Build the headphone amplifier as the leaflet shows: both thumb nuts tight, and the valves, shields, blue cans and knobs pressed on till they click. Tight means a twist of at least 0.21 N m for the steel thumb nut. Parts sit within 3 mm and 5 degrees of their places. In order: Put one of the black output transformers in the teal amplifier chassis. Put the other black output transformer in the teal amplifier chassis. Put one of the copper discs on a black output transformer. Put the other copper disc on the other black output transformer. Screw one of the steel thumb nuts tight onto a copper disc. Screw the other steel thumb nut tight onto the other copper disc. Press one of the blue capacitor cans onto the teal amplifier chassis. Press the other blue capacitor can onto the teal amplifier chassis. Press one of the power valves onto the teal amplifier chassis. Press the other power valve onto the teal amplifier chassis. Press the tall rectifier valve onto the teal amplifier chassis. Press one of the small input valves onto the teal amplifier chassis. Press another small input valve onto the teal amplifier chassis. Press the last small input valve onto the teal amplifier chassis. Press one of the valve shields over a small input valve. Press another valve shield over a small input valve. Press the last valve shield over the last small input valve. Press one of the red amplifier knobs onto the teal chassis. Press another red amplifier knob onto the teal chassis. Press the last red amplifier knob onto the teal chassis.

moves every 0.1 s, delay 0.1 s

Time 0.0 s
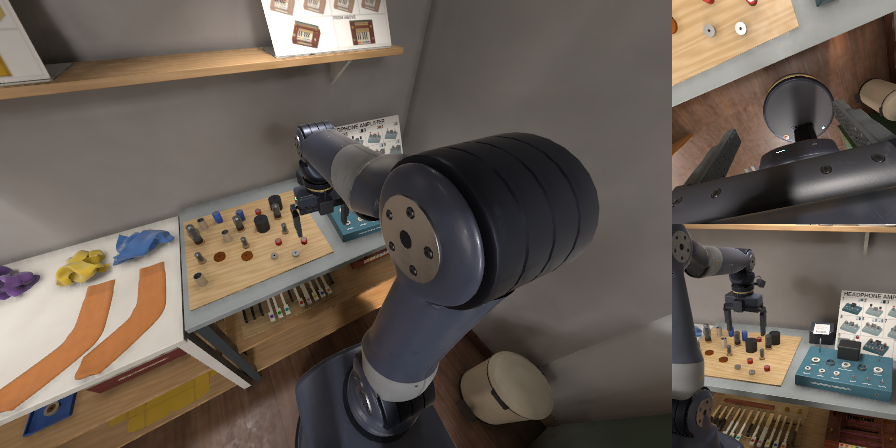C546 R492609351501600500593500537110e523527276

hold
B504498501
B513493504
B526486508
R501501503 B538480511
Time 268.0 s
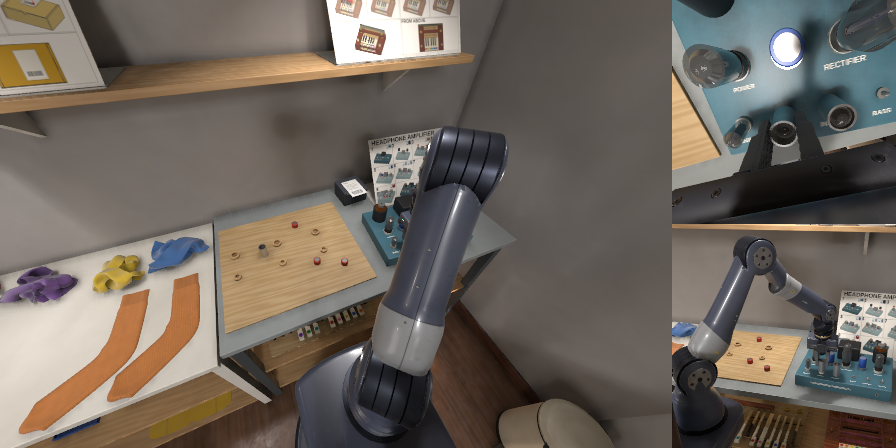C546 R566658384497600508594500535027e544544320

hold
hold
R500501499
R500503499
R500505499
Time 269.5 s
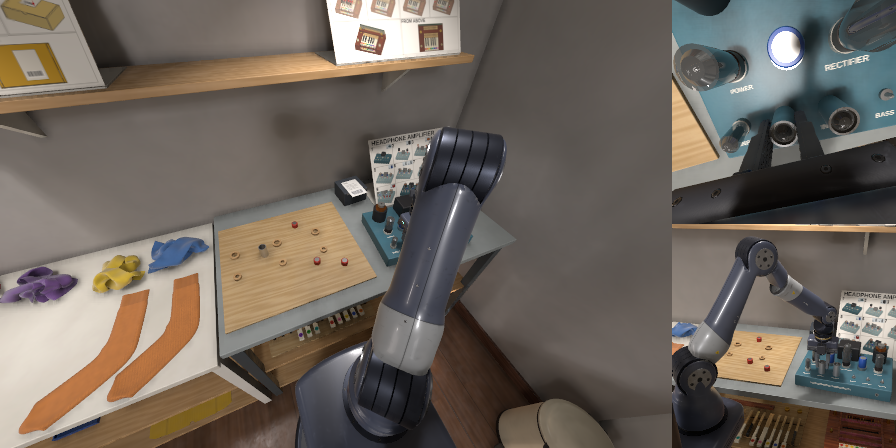C546 R567659385497600508594500535027e545545322

hold
hold
hold
hold
R500494499
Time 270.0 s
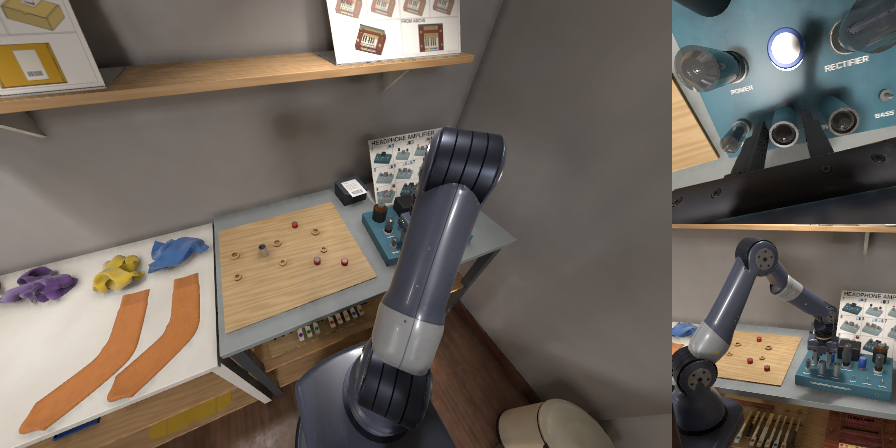C546 R567659385497600507594500535039e545545322

R500484499
R494474499
R485466498500500500507
R471471498500499500500
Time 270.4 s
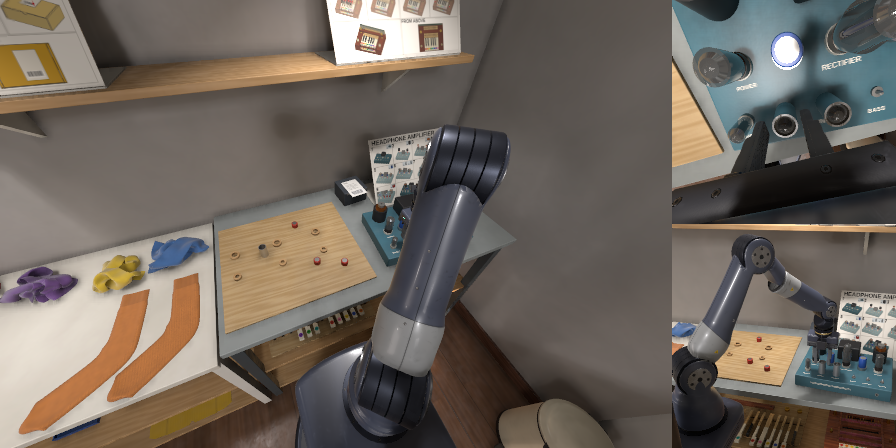C546 R565651385497600508594500535039e541540316

R458483498
R449495498499499500500
R447501498499499500500
R447505497499499500500
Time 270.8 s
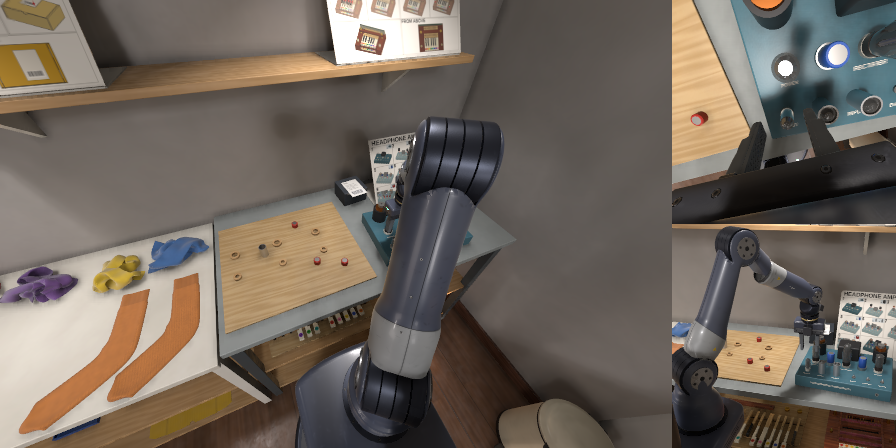C546 R546645384498600507593500536046e532537313

R448505498499499500500
R447505498499499500500
R448505498499499500500
R447505497499499501500
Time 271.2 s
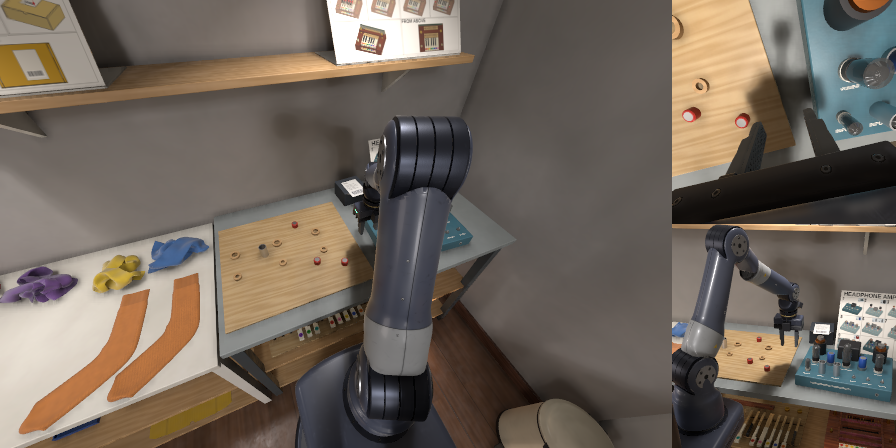C546 R523647383499600505593499537046e523537313

R448505497499499501500
R448505498499499500500
R448505498499499500500
R448505497499499501500
